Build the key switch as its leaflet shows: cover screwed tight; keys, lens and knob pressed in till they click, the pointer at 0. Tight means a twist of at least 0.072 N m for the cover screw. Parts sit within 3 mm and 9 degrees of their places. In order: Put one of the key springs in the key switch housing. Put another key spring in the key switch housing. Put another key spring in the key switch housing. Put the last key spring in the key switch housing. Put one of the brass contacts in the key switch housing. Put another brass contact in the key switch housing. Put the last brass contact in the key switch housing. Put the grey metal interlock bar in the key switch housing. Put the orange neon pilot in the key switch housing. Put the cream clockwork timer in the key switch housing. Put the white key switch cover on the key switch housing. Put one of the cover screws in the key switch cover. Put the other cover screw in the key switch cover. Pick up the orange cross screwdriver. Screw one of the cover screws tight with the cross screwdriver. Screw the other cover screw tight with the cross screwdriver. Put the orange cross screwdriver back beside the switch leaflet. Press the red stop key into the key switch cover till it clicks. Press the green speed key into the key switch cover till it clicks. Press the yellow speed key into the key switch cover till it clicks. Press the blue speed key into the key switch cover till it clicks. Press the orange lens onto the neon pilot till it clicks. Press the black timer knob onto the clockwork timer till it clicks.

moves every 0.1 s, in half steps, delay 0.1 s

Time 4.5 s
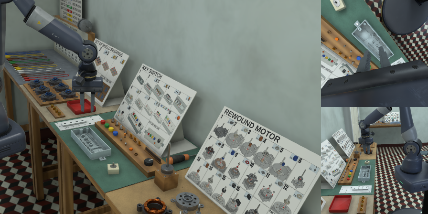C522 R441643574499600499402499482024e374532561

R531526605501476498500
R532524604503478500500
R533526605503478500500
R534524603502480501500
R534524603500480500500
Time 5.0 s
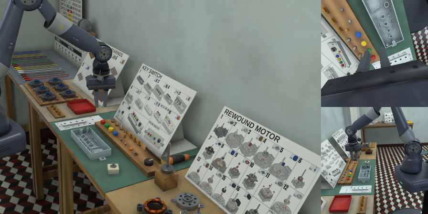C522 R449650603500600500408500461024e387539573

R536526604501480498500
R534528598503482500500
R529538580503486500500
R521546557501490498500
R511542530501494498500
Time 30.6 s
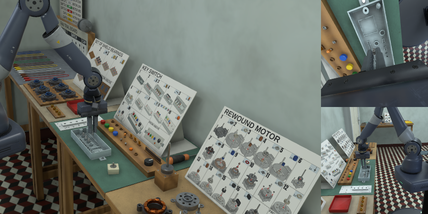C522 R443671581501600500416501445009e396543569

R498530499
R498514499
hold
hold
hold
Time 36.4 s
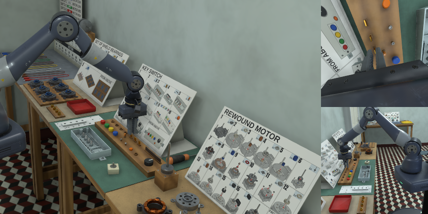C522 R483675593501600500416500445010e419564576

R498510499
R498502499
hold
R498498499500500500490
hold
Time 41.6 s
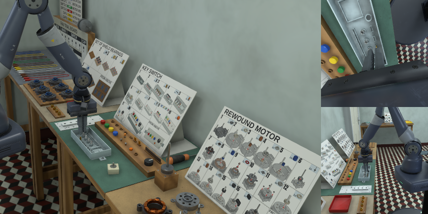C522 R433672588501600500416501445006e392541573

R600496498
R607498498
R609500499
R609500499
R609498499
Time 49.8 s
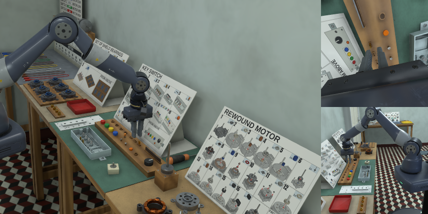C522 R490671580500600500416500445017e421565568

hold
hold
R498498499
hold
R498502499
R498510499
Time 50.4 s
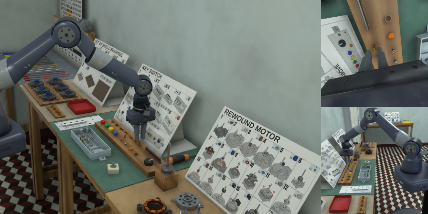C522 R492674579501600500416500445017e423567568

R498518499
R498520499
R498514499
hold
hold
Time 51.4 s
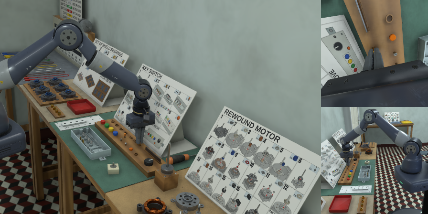C522 R492678579500600500416500445002e424569569

R498488499
R496476499
R484462498
R468456497
R442466495
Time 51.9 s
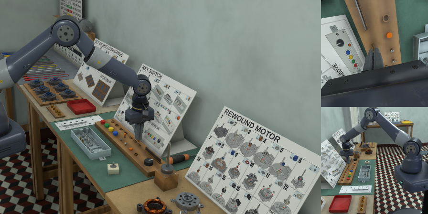C522 R490672579501600500416501445002e422566568

R417484495
R403496495
R399498494
R399500494
R396500494
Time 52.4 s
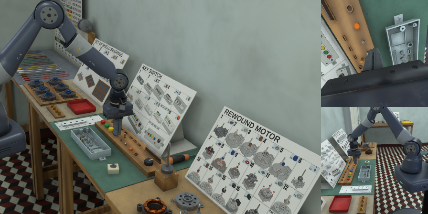C522 R466669578501600500416501445002e409551567

R396498494
R401500494
R416504494
R434512497
R462530498
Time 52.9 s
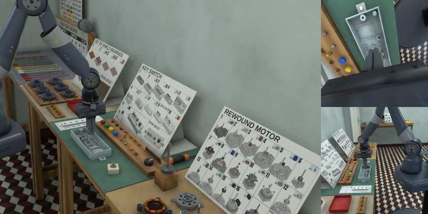C522 R441670577501600500416501445002e395542567

R482544497
R494542498
R498528499
R500514500
hold
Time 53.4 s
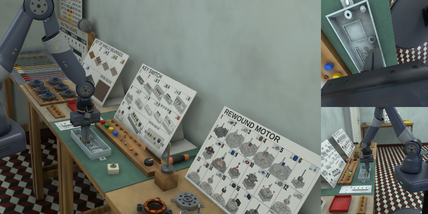C522 R437679577500600500416500445002e400545568

hold
hold
R500502500
R500506500
R500508500
R500510500
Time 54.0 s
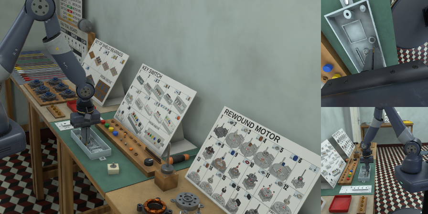C522 R437680577501600500416500445002e401546568

R498510499
R500500500
hold
R498500499
hold
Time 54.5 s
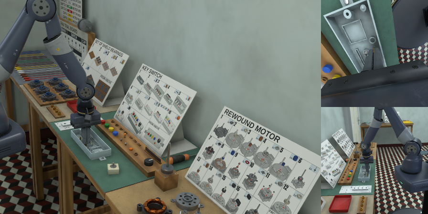C522 R437681577501600500416500445002e401546569

hold
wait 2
R497500500
hold
R499500502
R500502500
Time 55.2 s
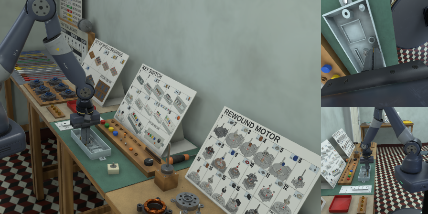C522 R437681577500600500416500445002e401546569

R500504500
R500506500
R500506500
R500506500
hold
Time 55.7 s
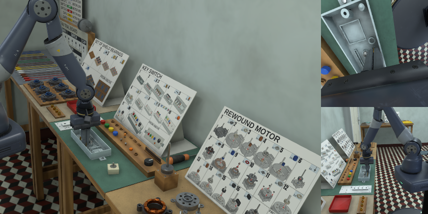C522 R437683577500600500416500445002e402547569

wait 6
R498500499500500500510
R498500499500500500506
hold
R500492500
R500482500
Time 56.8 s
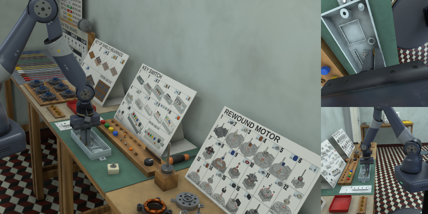C522 R437683577500600500416500445006e403547569

R503464500
R505448496500500500511
R523448492
R545464488
R567482482
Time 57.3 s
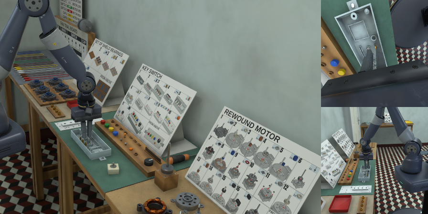C522 R439673576501600500416501445016e396542567

R586494476
R596498473
R596500473
R596500473
R596500473
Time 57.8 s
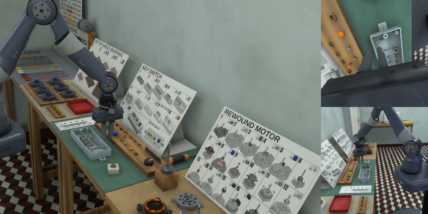C522 R462670570500600500416500445017e406549563

R597498474
R596498475
R595500474
R596500473
R586502476
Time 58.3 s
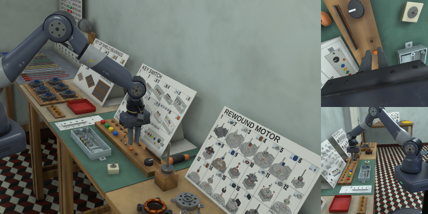C522 R489670562500600500416500445017e420562559

R573504481
R549510486
R525516493
R507514497
R501506498
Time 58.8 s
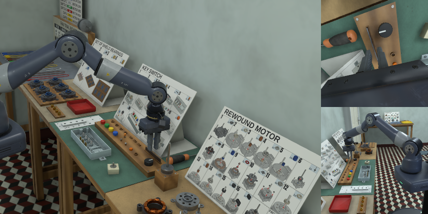C522 R506673557500600500416500445017e430577557

hold
hold
hold
R497506500
R497514500
R497520500
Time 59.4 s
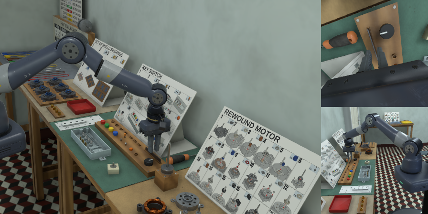C522 R506674557500600500416500445017e430578557

R499518502
R499510502
hold
hold
R498498499500500500483
hold
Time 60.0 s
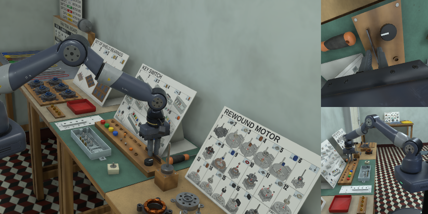C522 R506678557500600500416500445017e431580557

hold
hold
R497496500
R497486500
R497474500
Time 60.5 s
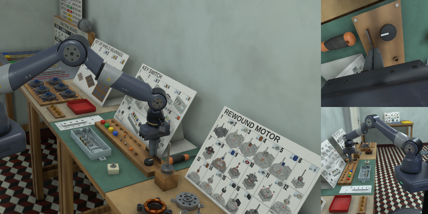C522 R506678557500600500416500445002e431580557

R493460503
R481454509
R459464520
R436482531
R422492540
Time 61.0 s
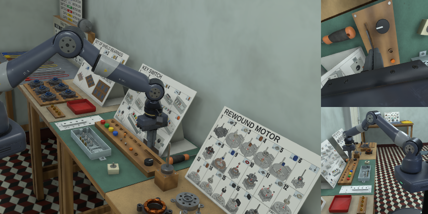C522 R502669560500600500416500445002e426571558

R414496544
R409498545
R407498547
R407498547
R407498547
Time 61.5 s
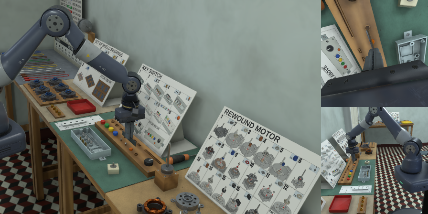C522 R479669572501600500416500445002e414556564

R409498548
R410500547
R409500545
R413500543
R427504537
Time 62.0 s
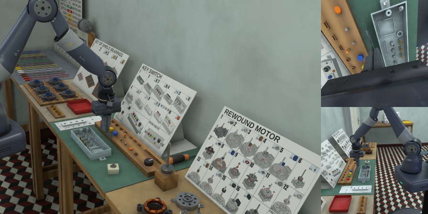C522 R454669585501600500416500445002e401546571

R445514529
R466532517
R484544508
R496542502
R498528499
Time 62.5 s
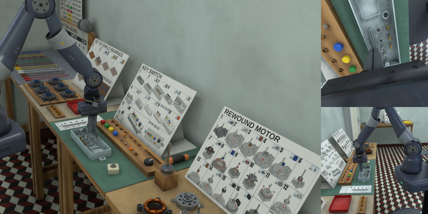C522 R441675592500600500416500445002e398546576

R500512497
hold
R500500500
hold
hold
hold
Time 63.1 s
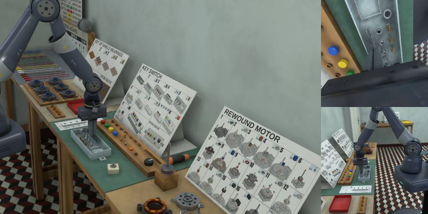C522 R441680592500600500416500445002e401548577

R498500499
R500502500
R500506500
R500510500
R498510499
R498510499
hold
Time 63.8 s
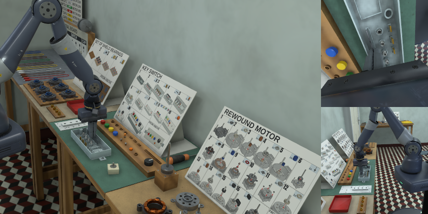C522 R441682592500600500416500445002e403549577

R501502498
hold
R498500499
hold
R500498500501500498510
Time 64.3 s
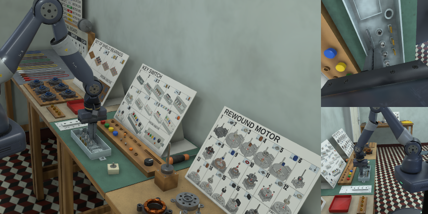C522 R441683592500600500416500445002e403550578

R500498500500500500506
hold
R500500500
R498494499
R498482499
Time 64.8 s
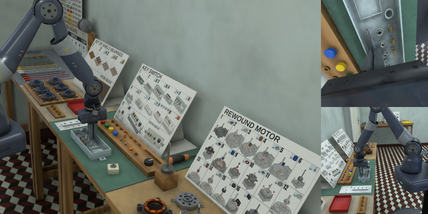C522 R441683592500600500416500445006e403550578

R501464498500502500500
R507444500500506500500
R523444502500516500518
R543460501500530500500
R562480503500542500500
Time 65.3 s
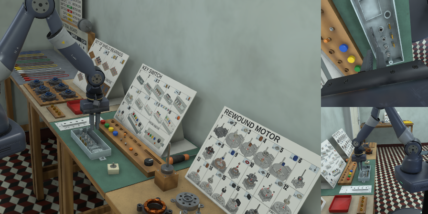C522 R445671592501600500412500453016e397545575

R576492503500550500500
R583500505500552500500
R584500506500554500500
R577502506501552498500
R566504503501546498500
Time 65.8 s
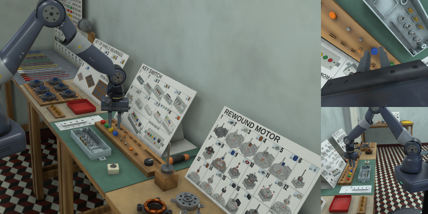C522 R466670594500600500400500499024e407552575

R548510502500532500500
R526516501500518500500
R510516500
hold
hold
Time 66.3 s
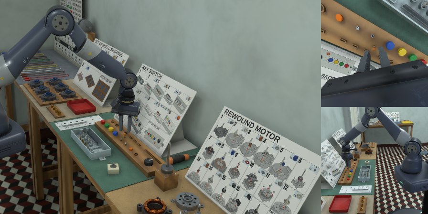C522 R476673594500600500402500520024e414559576

hold
R498508499
R500518500
R500522500
R500518500501500498483
R498510499
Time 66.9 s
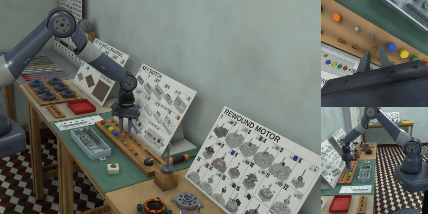C522 R476676594500600500402500520024e416561576

hold
hold
R498496499
R498486499
R498476499500502500497
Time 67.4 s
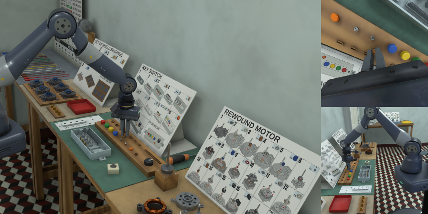C522 R476678594501600500402501520009e416561576

R493462495500504500500
R484454488500510500500
R461466475500522500500
R442486461500536500500
R429496452500546500500
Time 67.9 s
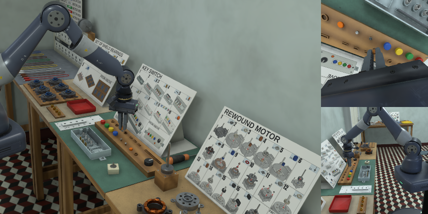C522 R472669591501600500404501529008e410554574

R418498446499552502500
R415498444499554502500
R416500445502552501500
R426504449502548501500
R437508457500540500500
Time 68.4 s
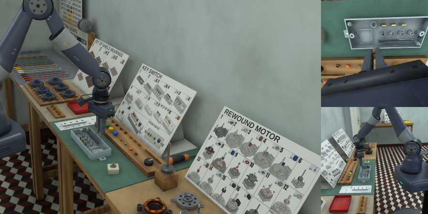C522 R450669577501600500428500570008e398544567

R460526474499524502500
R479542488499512502500
R492542494
R497530498
R500514500
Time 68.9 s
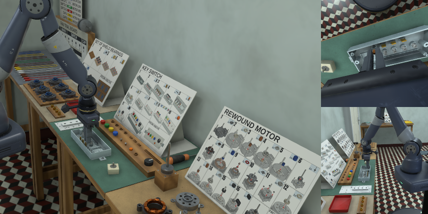C522 R440677571500600500445500584008e399544564

hold
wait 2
R500500500
R500504500
R501506498
R501508498
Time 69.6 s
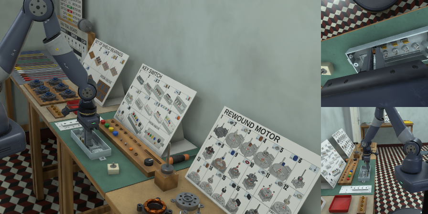C522 R440679571500600500445500583008e401545565

R498510499
R497510500
R500508500
R500508500
R498506499
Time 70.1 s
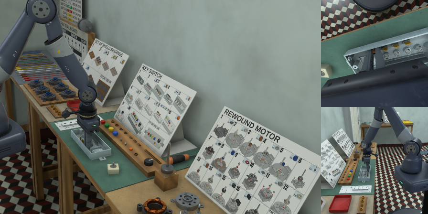C522 R441682571500600500445500583008e403547565

hold
hold
R500500500
hold
R500500500500500500508
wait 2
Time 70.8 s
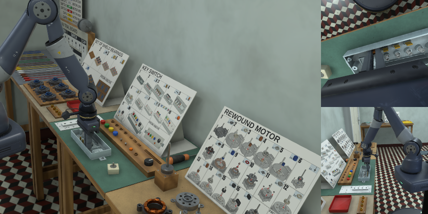C522 R441682571500600500445500583012e404548565

hold
R498492499
R498480499
R502464497
R506448492
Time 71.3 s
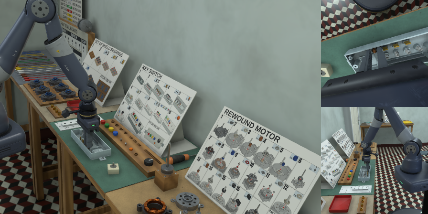C522 R441680571500600500445500583016e403546565

R519450477500500500504
R540470455
R556488435
R566496422
R571498418
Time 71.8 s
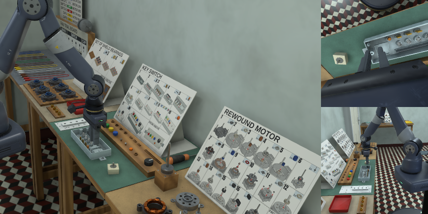C522 R450671559500600500445500583020e399544559

R571500418498502499500
R567502423
R559504431
R543510450
R524518473
